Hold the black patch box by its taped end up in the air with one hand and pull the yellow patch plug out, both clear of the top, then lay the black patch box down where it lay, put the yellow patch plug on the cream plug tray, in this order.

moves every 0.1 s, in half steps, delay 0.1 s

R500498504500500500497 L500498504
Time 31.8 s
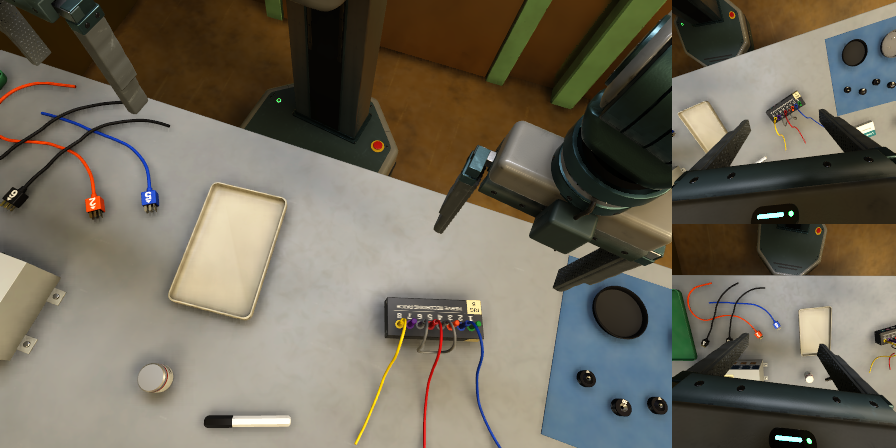C568 R433601332500600500588500453128e378549396 L549612285500600500588500453128e602546352

R508502497502504496500 L501504508504492502500
R521510487505512490495 L505514514510482505495
R538520475507520482500 L512526525517466509500
R553530462510528477495 L516538531525454514496
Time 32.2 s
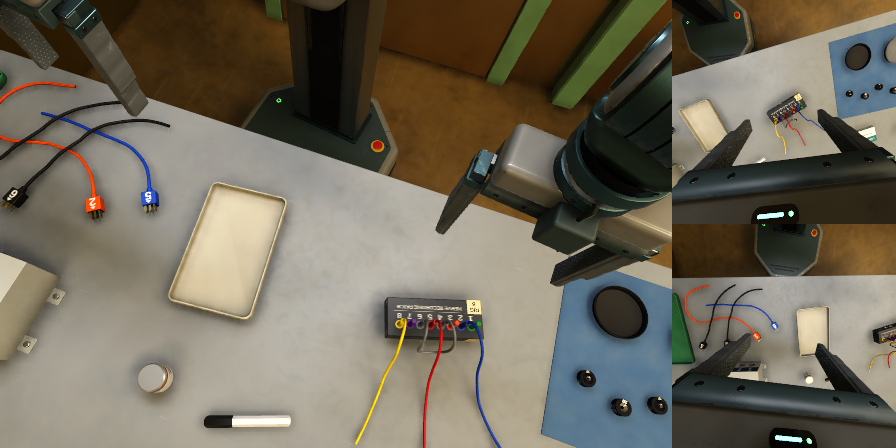C568 R435602331503600502586498450120e378550394 L549613286498600503591503458123e603546352

R563534454512532471500 L519544537529446518500
R572536451512536469495 L519546539531442518497
R574536449512538467500 L519548541533440518500
R574538447512538467494e529552456 L517548541533440518500
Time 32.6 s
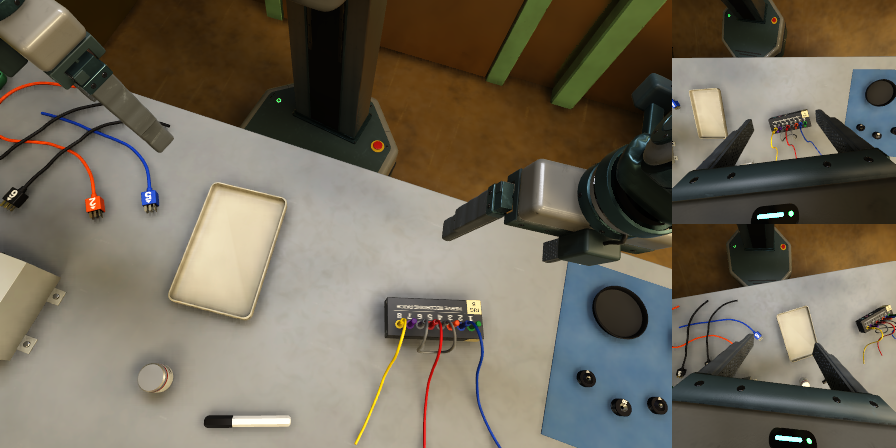C568 R445607323519598507575490435110e382557388 L552620292486598516598516488116e608552352

R572536445512538467500 L517546539533440518500
R572536445512538467495 L517546537533440518496
R574536445512538467500 L520546535533440518500
R574534443512538467495 L518546531533440518500
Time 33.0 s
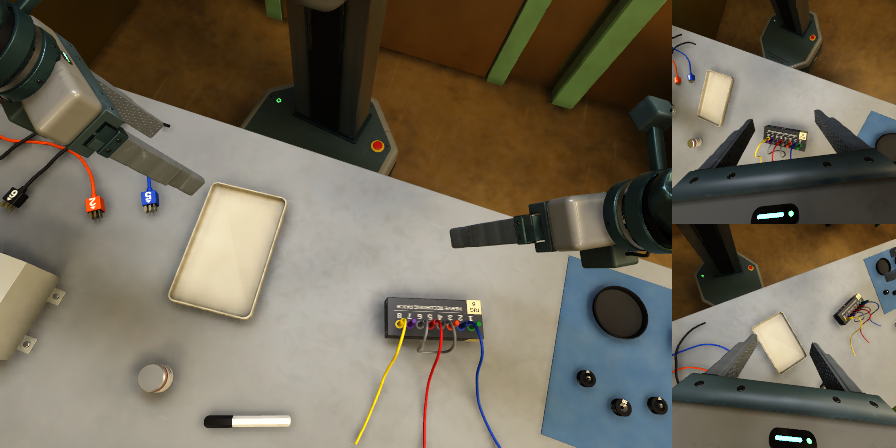C568 R457614314538592508557484419099e387565381 L555628297468591526593525526112e617563355

R572534443512538467500 L518546527533440518500e552582530
R572534443514538467494 L516546523533440516496
R570534443514538467500 L517546517533440516500
R570534441512540467495 L515548511533442516497
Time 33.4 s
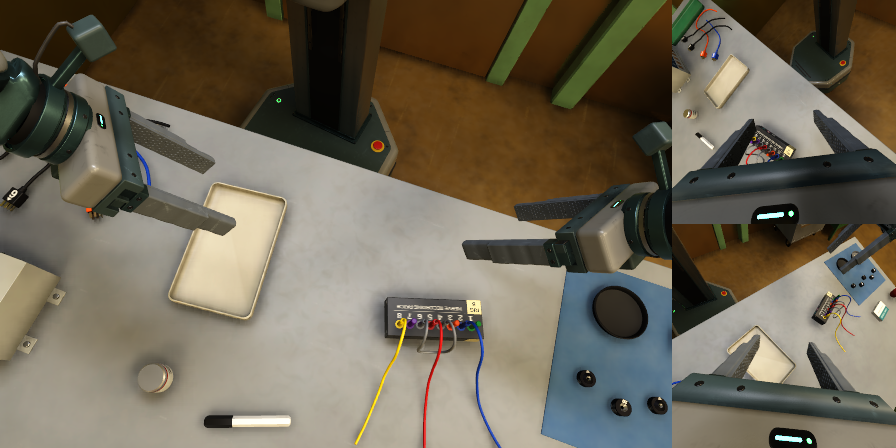C568 R469620304556583505535482408088e390575375 L558636301449582528575526560108e626577360

R570532441512540467500 L518550501533440518500
R568532441512540467495 L519552491533440518495
R570532441512538467500 L520552471531440518500e515534513
R571532439512538467495 L522554447531440516500e512560497
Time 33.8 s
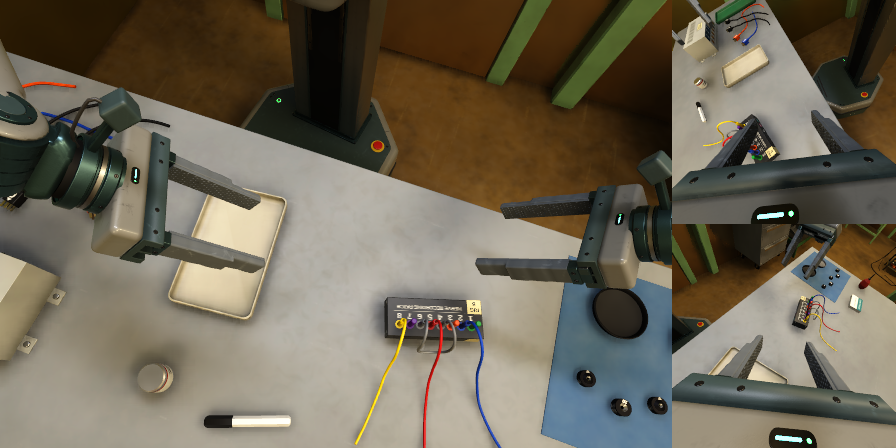C568 R479625295569573499513485402078e393585371 L561644301434572523551520583100e630579366

R569532439512538467500 L518554421529444516500
R567530439512538467497 L515554397527450514500
R558528444510536469500e525554486 L512548395523458512500
R547524453510530475500e527546488 L509540404517466509500
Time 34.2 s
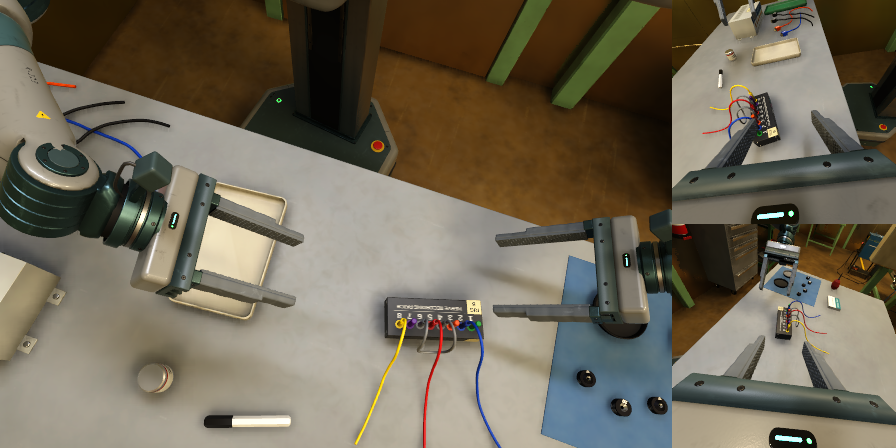C568 R492631283580558487488494401070e398596368 L564654287421561510517506598100e631589364

R534516470507522482500e523532490 L507528432512476507500
R519506485503512490500e514520497
hold
L500496500
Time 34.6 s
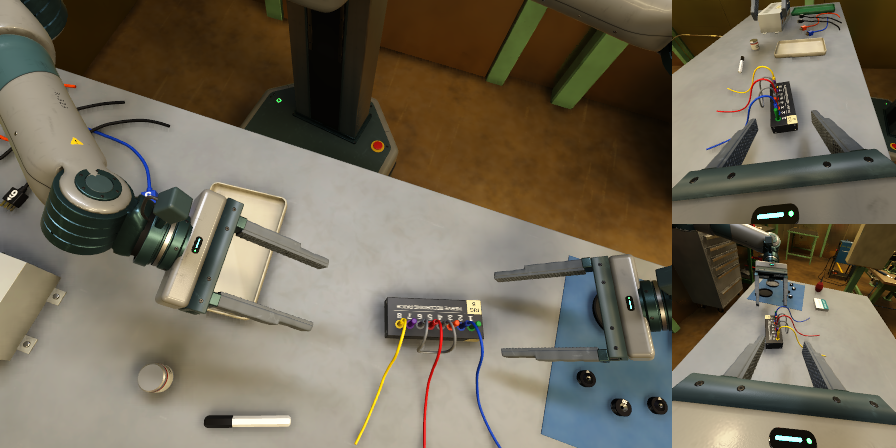C568 R498634278584551479476500403070e400602367 L566659276418557504504500600100e629603358

hold
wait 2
R500498504
R500496506 L498496506
R499496508 L498494506
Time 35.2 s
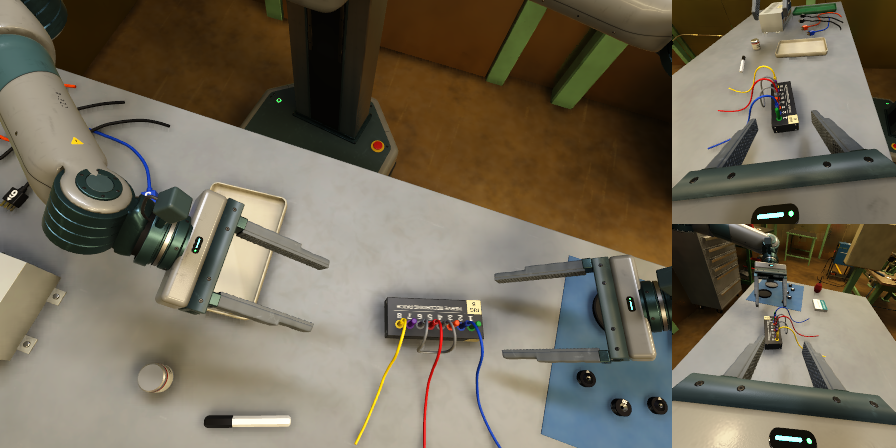C568 R498634278584550479476500403070e400602367 L566659276418557503504500600100e629604357

hold
hold
hold
L484516505500498506490
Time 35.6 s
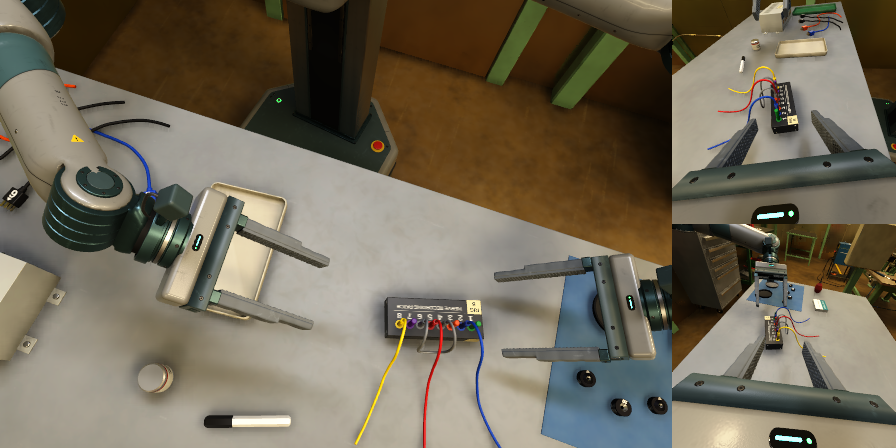C568 R498634278584550479476500403070e400601367 L566658276418557503504500600100e629603358

L468536504501498514481
L447554506501500518500
L435556505501500520497
L429550505499500518500
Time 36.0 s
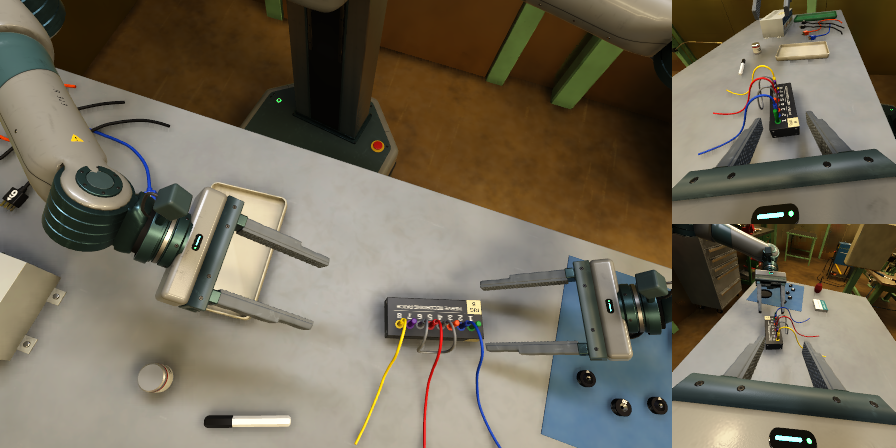C568 R498634278584550479476500403070e400601367 L560664276414552503504500600078e628607357

L431540505501500516500
L441530506499500512500
R498496504 L454524505499500508500
L470514506
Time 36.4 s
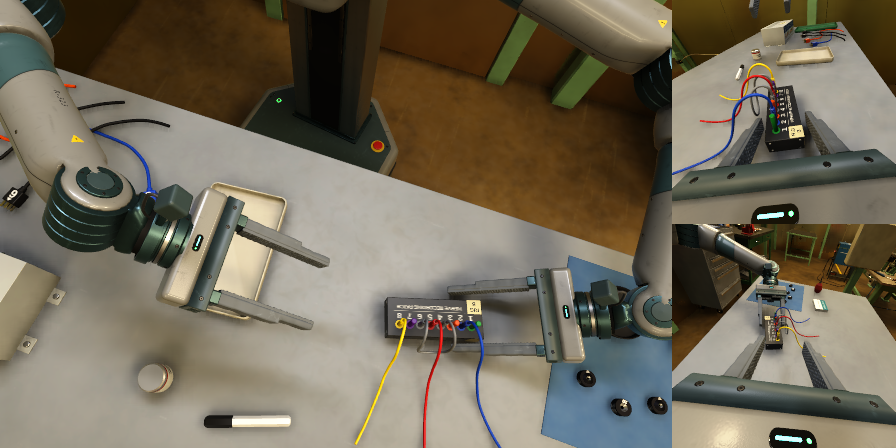C568 R498634278584550479476500403070e400601367 L550671276410544504504500600078e627615354

L484506505500500502497
L494500504500500502497
L498498504500500500460
L500498502500500500460
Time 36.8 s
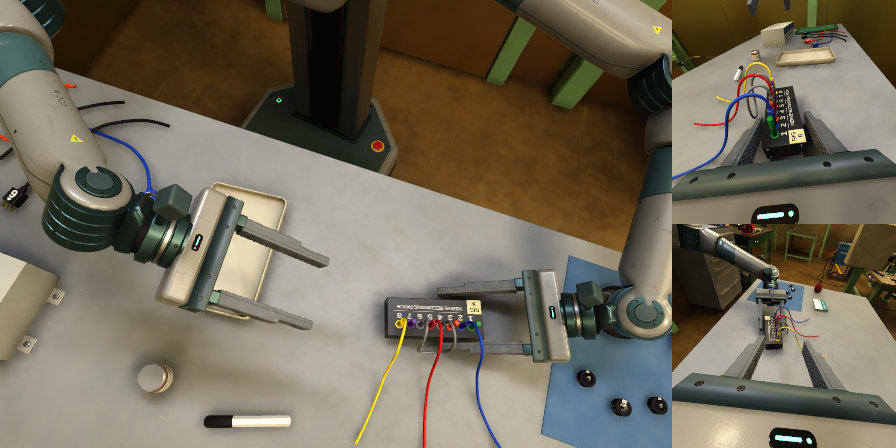C568 R498634278584550479476500403070e400601367 L547673277409542504504500600061e626617354

L500498504500500500490
L500498504500500500490
L500498504500500500490
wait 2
L500472504
L496446504
L482416503
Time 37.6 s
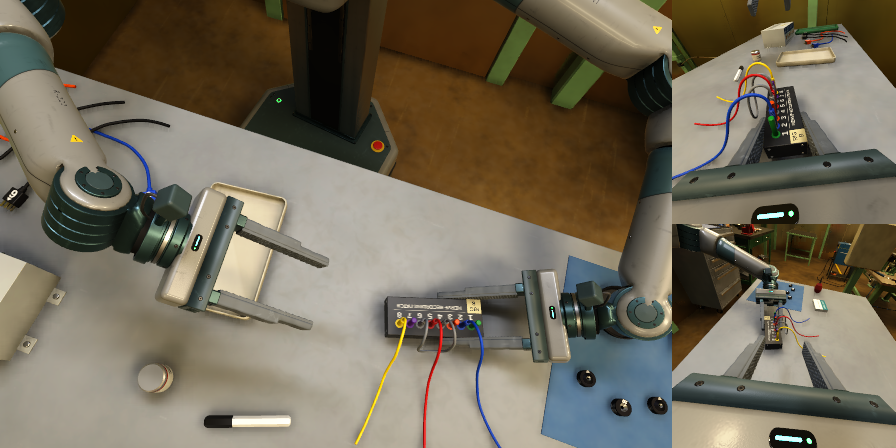C568 R498634278584550479476500403070e400601367 L547673277410542503504500600060e626617354

L462404505
L433412505
L413432506
L407450505
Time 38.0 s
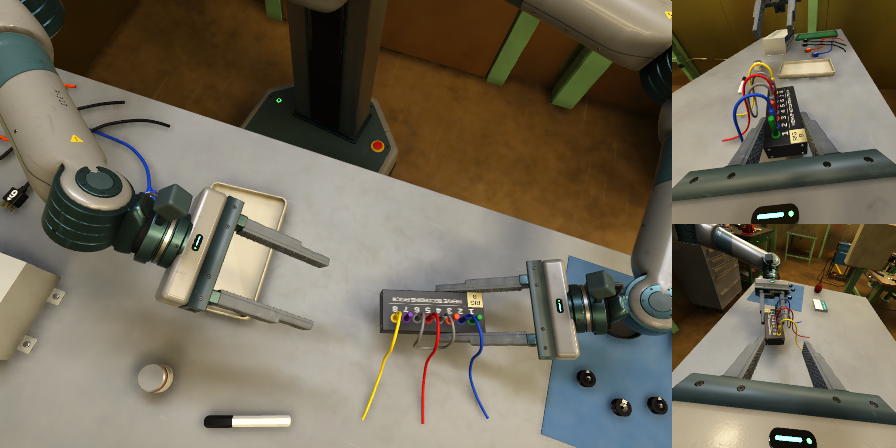C568 R498634278584550479476500403070e399601367 L542660277410543504504500600060e627612355

L415462506
L441474506
hold
hold
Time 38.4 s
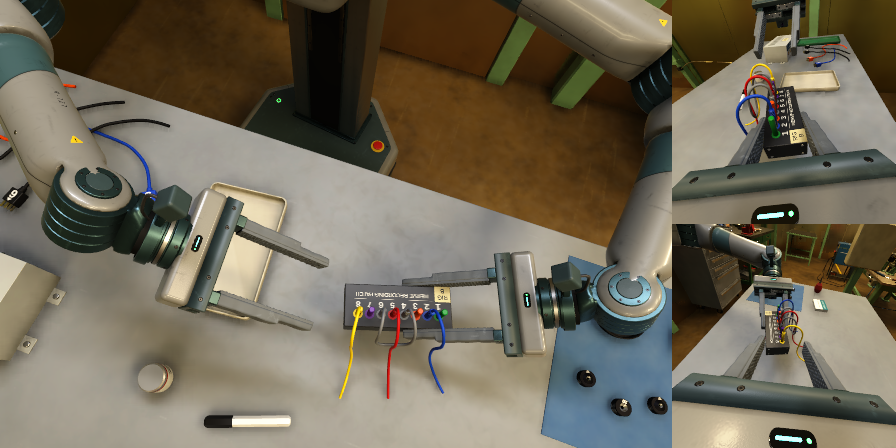C568 R498634278584550479476500403070e400601367 L528653277410543504504500600060e625615352

hold
hold
hold
hold
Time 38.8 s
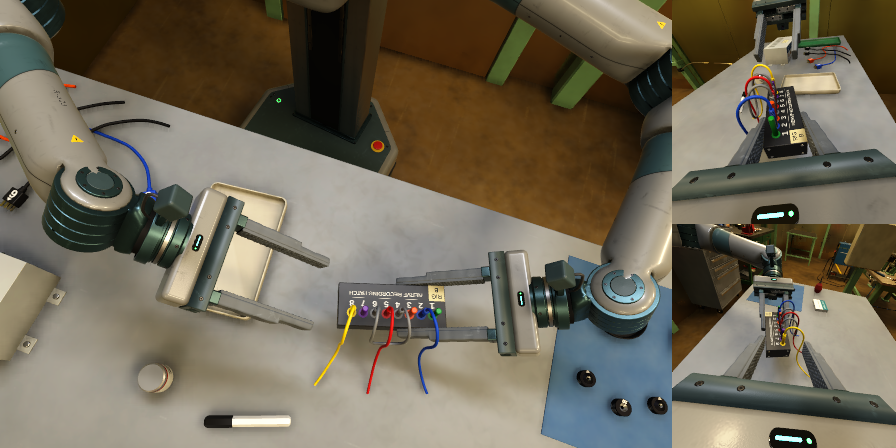C568 R498634278584550479476500403070e400601367 L527653277410543504504500600060e625616352

R518510499500500498472
R536522495500500498460
R553532492500500498460
R557532490500500500485
R551528490
